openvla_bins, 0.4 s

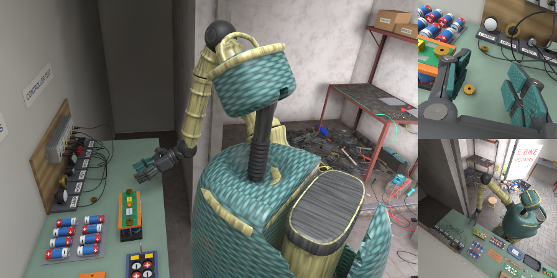R -299 145 1276, -89 45 -3, -27 -49 83, 60. Base. Camera 896, 4 -86 -50

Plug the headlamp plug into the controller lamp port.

141 80 128 135 155 110 136 128 128 128
